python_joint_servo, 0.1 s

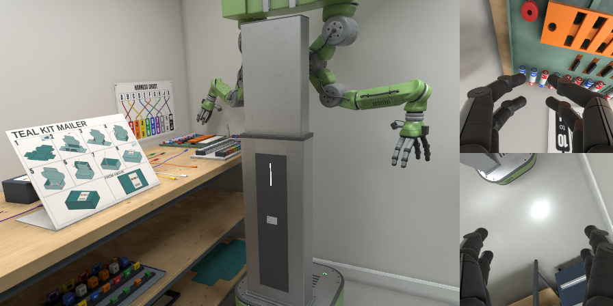R joints 98 -48 72 74 138 122 67, 40 -478 37, 0 0 -100, 89 -46 0, 126, tips 18 -74 147, 18 74 147, -18 74 147, -18 -74 147. L joints 57 15 27 67 15 -101 -14, 342 729 120, -1 50 -86, -97 -21 -11, 28, tips 18 22 146, 18 -22 147, -18 -22 146, -18 22 147. Torso joints 806. Base. Camera -1335 -569 370, 82 54 -22, 54 -84 -5
right.servo_j([1.714, -0.829, 1.251, 1.293, 2.408, 2.127, 1.177])
right.gripper.move(0.126)
right.move_thumb(0.018, -0.074, 0.147)
right.move_index(0.018, 0.074, 0.147)
right.move_middle(-0.018, 0.074, 0.147)
right.move_ring(-0.018, -0.074, 0.147)
left.servo_j([0.992, 0.266, 0.471, 1.175, 0.257, -1.771, -0.237])
left.gripper.move(0.028)
left.move_thumb(0.018, 0.022, 0.146)
left.move_index(0.018, -0.022, 0.147)
left.move_middle(-0.018, -0.022, 0.146)
left.move_ring(-0.018, 0.022, 0.147)
torso.move(0.806)
base.move(0.000, 0.000, 0.000)

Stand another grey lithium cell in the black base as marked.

right.servo_j([1.714, -0.830, 1.251, 1.294, 2.408, 2.127, 1.177])
left.servo_j([0.984, 0.328, 0.349, 1.107, 0.021, -1.484, -0.372])
left.move_thumb(0.018, 0.022, 0.147)
left.move_middle(-0.018, -0.021, 0.146)
